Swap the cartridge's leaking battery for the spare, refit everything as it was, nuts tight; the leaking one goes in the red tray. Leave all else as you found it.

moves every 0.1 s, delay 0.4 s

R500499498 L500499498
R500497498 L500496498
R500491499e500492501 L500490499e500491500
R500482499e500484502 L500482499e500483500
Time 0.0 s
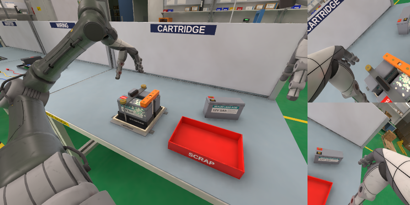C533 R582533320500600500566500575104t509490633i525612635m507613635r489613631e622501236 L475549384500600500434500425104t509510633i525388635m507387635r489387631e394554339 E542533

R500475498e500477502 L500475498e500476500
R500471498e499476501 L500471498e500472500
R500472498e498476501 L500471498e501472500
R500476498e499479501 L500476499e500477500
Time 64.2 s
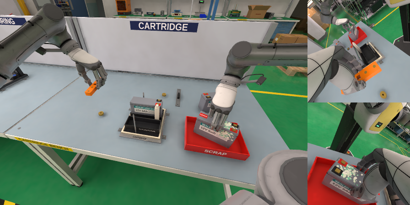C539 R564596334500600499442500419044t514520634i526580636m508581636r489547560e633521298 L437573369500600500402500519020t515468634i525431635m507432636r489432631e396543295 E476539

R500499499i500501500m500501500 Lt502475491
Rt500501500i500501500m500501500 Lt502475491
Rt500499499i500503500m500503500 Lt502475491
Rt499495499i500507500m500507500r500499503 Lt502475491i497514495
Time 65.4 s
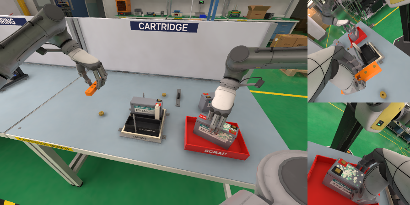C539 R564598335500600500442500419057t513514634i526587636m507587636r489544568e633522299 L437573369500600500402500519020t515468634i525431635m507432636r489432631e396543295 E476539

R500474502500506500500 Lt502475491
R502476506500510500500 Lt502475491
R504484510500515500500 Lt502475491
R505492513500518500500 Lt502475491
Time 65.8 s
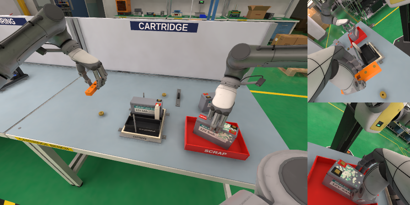C539 R564595335500600500442500419053t513516634i526586636m507585636r489544571e633522299 L437573369500600500402500519020t515468634i525431635m507432636r489432631e396543295 E476539

R505497514500520500500 Lt502475491
R505498514501521500500 Lt502475491
R505498513501521500500 Lt502475491m499508497
R506498513500521500500 Lt502475491
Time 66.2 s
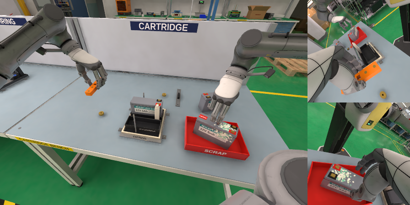C539 R565587338500600500429500429053t513516634i526586636m507585636r489544571e635520295 L437573369500600500402500519020t515468634i525431635m507432636r489432631e396543295 E476539

R506499514500520500500 Lt502475491
R506499515501520500500 Lt502475491
R505499514501520500500 Lt502475491
R505498513501520500500 Lt502475491
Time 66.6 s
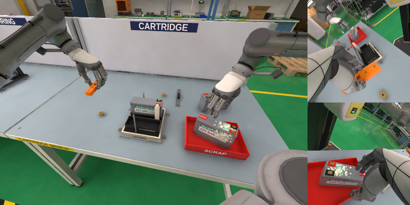C539 R568587344500600500412500453053t513516634i526586636m507585636r489544571e636519291 L437573369500600500402500519020t515468634i525431635m506432636r489432631e396543295 E476539

R505498514501521500500 Lt502475491
R505498514501520500500 Lt502475491
R505499514500520500500 Lt501475491
R506499513500520500500e502502495 Lt501475491
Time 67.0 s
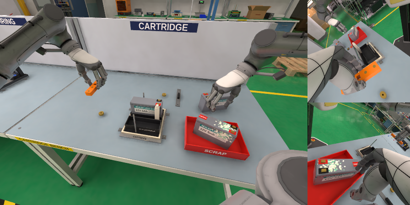C539 R570587351500600499402500480053t513516634i526586636m507585636r489544571e637519287 L437573369500600500402500519020t515468634i525431635m506432636r489432631e396543295 E476539

R506499514501521500500 Lt501475491
R505498514501520500500 Lt501475491
R505498513501520499500 Lt501475491
R505499513501520499500 Lt501475491
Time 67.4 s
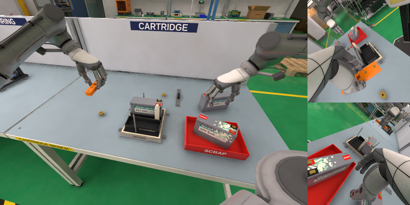C539 R572587356500600499400500505053t513516634i526586636m507585636r489544571e638518284 L437573369500600500402500519020t515468634i525431635m506432636r489432631e396543295 E476539

R505499514501521500500 Lt501475491
R505499514501521500500 Lt501475491r500502500
R505498514501520500500 Lt501475491
R505499513501520499500 Lt501475491
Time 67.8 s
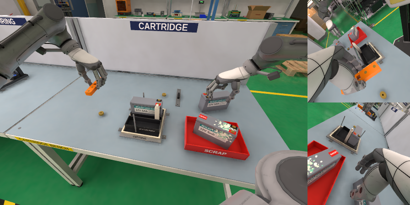C539 R575586363500600499407500537053t513516634i526586636m507585636r489544571e638517281 L437573369500600500402500519020t515468634i525431635m506432636r489432631e396543295 E476539

R505499513501520499500 Lt501475491r500503499
R505499514501520500500 Lt501475491
R506498514501521500500 Lt501475491
R506499514500521500500 Lt501475491
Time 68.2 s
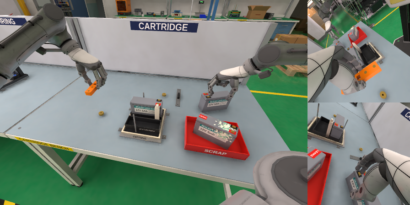C539 R577586369500600499420500560053t513516634i526586636m507585636r489544571e638516280 L437573369500600500402500519020t515468634i525431635m506432636r489432632e396543295 E476539

R505499514501520500500 Lt501475491
R505499514501520499500 Lt501475491
R505498513501520499500 Lt501475491
R505498512501519500500 Lt501475491
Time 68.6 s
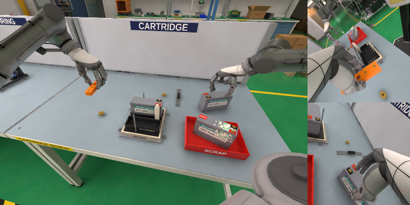C539 R579586375500600499440500580053t513516634i526586636m507585636r489544571e637514281 L437573369500600500402500519020t515468634i525431635m506432636r489432631e396543295 E476539

R503499509501514500500 Lt501475491
R502499506500509500500 Lt501475491
R501499502500505500500 Lt501475491
Lt501475491
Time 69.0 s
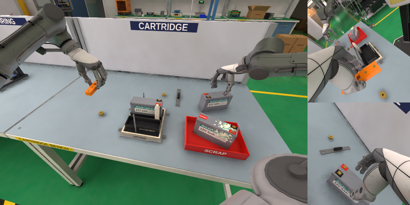C539 R582586381500600500465500594053t513516634i526586636m507585636r489544571e636515284 L437573369500600500402500519020t515468634i525431635m506432636r489432631e396543295 E476539

R500499499500501499500 Lt501475491
Lt501475491
Lt501475491
Lt500475491
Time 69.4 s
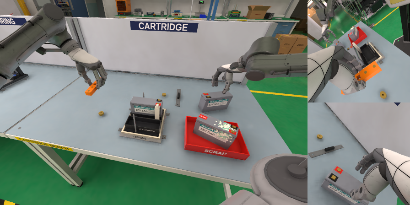C539 R583586385499600500480500598053t513516634i526586636m507585636r489544571e636516286 L437573369500600500402500519020t515468634i525431635m506432636r489432631e396543295 E476539

R500500498 Lt500475491
R500507498 Lt500475491
R501516499501501500500 Lt500475491
R501523499 Lt500475491
R501525499500501500500 Lt500475491
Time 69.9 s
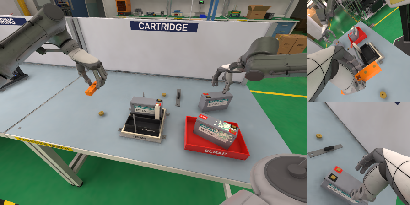C539 R583586385500600500481500598053t513516634i526586636m507585636r489544571e636516287 L437573369500600500402500519020t515468634i525431635m506432636r489432631e396543295 E476539

R500519499 Lt500475491
R500512498 Lt500475491
R499504498 Lt500475491
Lt500475491
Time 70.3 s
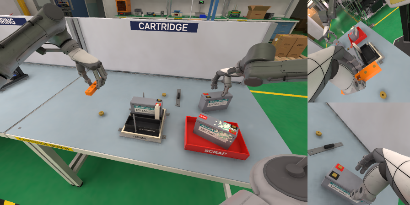C539 R583591385500600500481500598053t513516634i526586636m507585636r489544571e636517288 L437573369500600500402500519020t515468634i525431635m506432636r489432631e396543295 E476539

R500499499 Lt500475491
Rt500502500i500498500m500497500 Lt500475491
Rt501505500i500494500m500494500 Lt500475491
Rt501508500i500491500 Lt500475491
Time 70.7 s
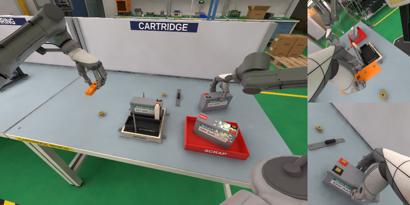C539 R583598385500600500482500598053t513516634i526586636m507585636r489544571e636518290 L437573369500600500402500519020t515468634i525431635m506432636r489432631e396543295 E476539

R499499499t500499500i499494500m500499499 Lt500475491
Rt502523495i498489498m499487496r500500499 Lt500475492i499515495
Rt505547483i497477494m499476491r500500497 Lt500475492
R500499498t509562468i497468489m499468486 Lt500475491
Rt509561468r500500497 Lt500475491m500507497
Rt509562467i496466488m497466485r500500497 Lt500474491i497514495
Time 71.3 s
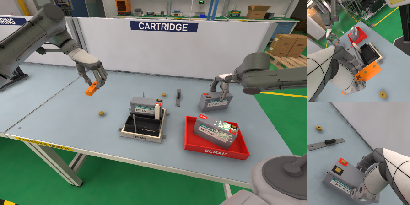C539 R583599385500600500482500598048t513518634i526582636m507582636r489544571e636518290 L437573369500600500402500519020t515468634i525431635m506432636r489432631e396543295 E476539

Rt509561467r500500497 Lt500475491
Rt509560468m500467486r500500497 Lt500475491
Rt508559471i499469490m509470488r500501497 Lt500475491
Rt506555475i500471491m508472489r500501497 Lt500475492
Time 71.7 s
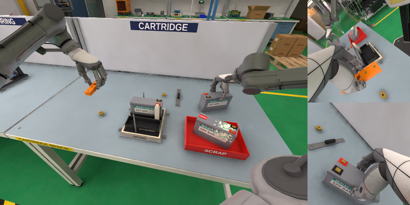C539 R584599385500600500482500598044t514521634i527581636m509581635r489544568e636518290 L437573369500600500402500519020t515469634i526432635m506432636r489432631e396543295 E476539

R499495498t505550479i498473492m503474490 Lt500475492
R498490498t503545483i497477494m500477492r500501498 Lt500475492
R498482498t502539487i497480495m499479493 Lt500475491
R499474499t502536489i497482496m499481494r500501499 Lt500475491
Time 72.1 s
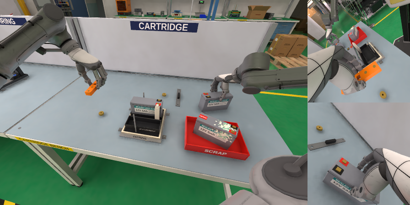C539 R584599385500600499482501598044t514520634i524581635m501580635r489544564e636518290 L437573369500600500402500519020t515468634i525432635m506432636r489432631e396543295 E476539

R499470498t503532491i497484496m499482494r500501499 Lt500475491
R499469497t503531492m499483495 Lt500475491
R499478498t504536489i498482495m500481493 Lt500475492
R499486499t505546483i497477494m499476491 Lt500475492
